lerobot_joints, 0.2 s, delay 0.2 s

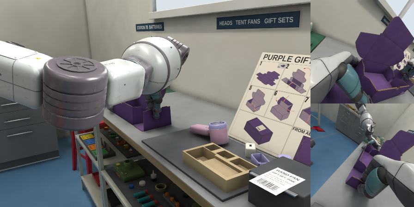R joints 95 49 -65 91 103 -73 -55, 738 -189 62, 0 0 -100, 0 100 0, 0, tips 22 40 152, 26 58 153, 9 55 79. L joints 95 57 -92 102 140 -4 0, 749 101 29, -3 -88 -47, -100 5 -4, 119, tips 24 18 150, 31 -130 153, 8 -124 155. Torso joints 391. Base. Camera 283 -1086 368, 44 86 -26, 88 -47 -6
{"right_j1.pos": 94.5, "right_j2.pos": 48.7, "right_j3.pos": -65.2, "right_j4.pos": 91.3, "right_j5.pos": 102.9, "right_j6.pos": -72.6, "right_j7.pos": -55.1, "right_grip.pos": 0, "right_thumb_x.pos": 21.7, "right_thumb_y.pos": 40.5, "right_thumb_z.pos": 152.1, "right_index_x.pos": 26.3, "right_index_y.pos": 57.9, "right_index_z.pos": 153.0, "right_middle_x.pos": 8.5, "right_middle_y.pos": 54.9, "right_middle_z.pos": 79.1, "left_j1.pos": 95.3, "left_j2.pos": 57.5, "left_j3.pos": -91.8, "left_j4.pos": 102.0, "left_j5.pos": 140.4, "left_j6.pos": -3.9, "left_j7.pos": -0.2, "left_grip.pos": 100, "left_thumb_x.pos": 23.5, "left_thumb_y.pos": 18.0, "left_thumb_z.pos": 150.3, "left_index_x.pos": 31.1, "left_index_y.pos": -130.2, "left_index_z.pos": 153.3, "left_middle_x.pos": 7.5, "left_middle_y.pos": -123.5, "left_middle_z.pos": 155.5, "t1.pos": 391.3, "forward.pos": 0.0, "left.pos": 0.0, "turn_left.pos": 0.0}

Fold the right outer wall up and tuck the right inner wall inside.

{"right_j1.pos": 100.3, "right_j2.pos": 46.1, "right_j3.pos": -68.6, "right_j4.pos": 93.5, "right_j5.pos": 97.6, "right_j6.pos": -76.9, "right_j7.pos": -47.4, "right_grip.pos": 0, "right_thumb_x.pos": 23.5, "right_thumb_y.pos": 56.3, "right_thumb_z.pos": 147.5, "right_index_x.pos": 29.1, "right_index_y.pos": 44.2, "right_index_z.pos": 146.5, "right_middle_x.pos": 8.7, "right_middle_y.pos": 55.5, "right_middle_z.pos": 78.5, "left_j1.pos": 93.9, "left_j2.pos": 57.4, "left_j3.pos": -90.6, "left_j4.pos": 101.9, "left_j5.pos": 140.0, "left_j6.pos": -3.4, "left_j7.pos": -1.1, "left_grip.pos": 92, "left_thumb_x.pos": 15.4, "left_thumb_y.pos": -2.0, "left_thumb_z.pos": 153.3, "left_index_x.pos": 30.7, "left_index_y.pos": -105.6, "left_index_z.pos": 158.8, "left_middle_x.pos": 7.4, "left_middle_y.pos": -110.6, "left_middle_z.pos": 155.9, "t1.pos": 391.1, "forward.pos": -0.2, "left.pos": -0.1, "turn_left.pos": 0.0}
